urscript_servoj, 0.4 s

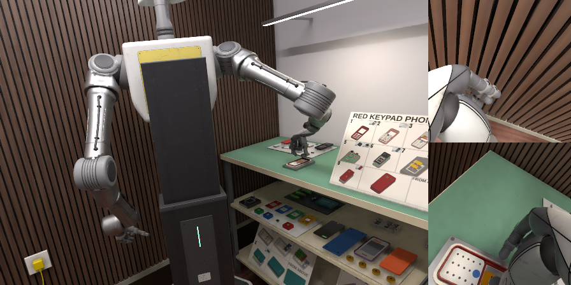R joints -57 34 34 120 84 -60 -48, 106 -559 894, -8 9 -99, 95 29 -6, 14, tips 16 30 123, 18 72 124, 7 47 80, -11 43 71. L joints -41 12 -19 83 14 2 68, 168 250 623, 36 -66 -65, -63 -69 36, 104, tips 9 10 133, 25 -112 135, 6 -113 135, -11 -113 131. Torso joints 877. Base. Camera -1014 68 1319, 95 -18 -25, -22 -97 -11
servoj([-0.9900, 0.5984, 0.5910, 2.0916, 1.4658, -1.0494, -0.8309]) # right
rq_move(222) # right
set_thumb([0.016, 0.030, 0.123]) # right
set_index([0.018, 0.072, 0.124]) # right
set_middle([0.007, 0.047, 0.080]) # right
set_ring([-0.011, 0.043, 0.071]) # right
servoj([-0.7184, 0.2121, -0.3375, 1.4436, 0.2529, 0.0331, 1.1798]) # left
rq_move(0) # left
set_thumb([0.009, 0.010, 0.133]) # left
set_index([0.025, -0.112, 0.135]) # left
set_middle([0.006, -0.113, 0.135]) # left
set_ring([-0.011, -0.113, 0.131]) # left
set_torso([0.877])
set_base([0.000, 0.000, 0.0000])

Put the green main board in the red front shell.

servoj([-0.8896, 0.6356, 0.6263, 2.0363, 1.4114, -1.0193, -0.5129]) # right
rq_move(248) # right
set_thumb([0.017, 0.034, 0.122]) # right
set_index([0.018, 0.069, 0.124]) # right
set_middle([0.006, 0.047, 0.080]) # right
set_ring([-0.012, 0.043, 0.071]) # right
set_base([0.000, 0.000, 0.0001])
